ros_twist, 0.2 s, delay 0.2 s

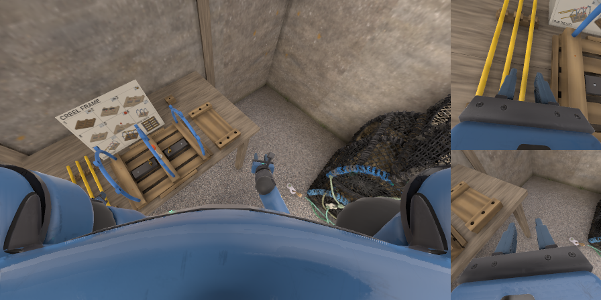R 427 -179 141, 81 -11 -57, -14 -99 0, 40. L 234 626 79, 54 45 -71, 64 -77 -1, 38. Base. Head 0 63. Camera 93 0 874, 45 0 -89, 0 -100 0

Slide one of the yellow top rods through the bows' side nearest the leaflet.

right_twist: {linear: {x: 0.000, y: 0.000, z: 0.000}, angular: {x: 0.00, y: 0.00, z: 0.00}}
right_gripper: {position: 0.040}
left_twist: {linear: {x: 0.022, y: 0.017, z: -0.082}, angular: {x: -0.01, y: 0.01, z: 0.00}}
left_gripper: {position: 0.000}
cmd_vel: {linear: {x: 0.000, y: 0.000}, angular: {z: 0.00}}
head: {pan: 0.00, tilt: 0.00}
